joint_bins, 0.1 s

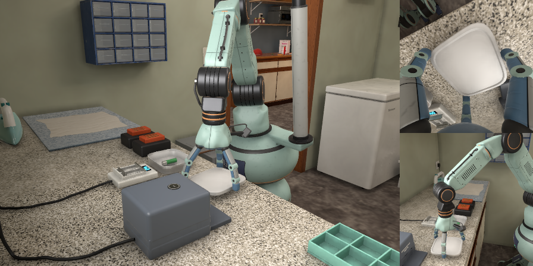R joints -38 25 96 -7 52 4, 391 311 30, -1 0 -100, 79 61 0, 139, tips 0 -78 148, 67 38 148, -68 39 147. Torso joints 236. Camera 883 924 399, -56 -77 -30, -81 59 0

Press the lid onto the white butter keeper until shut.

128 128 128 128 128 128 223 128 128 128 128 128 128 128 128 128 128
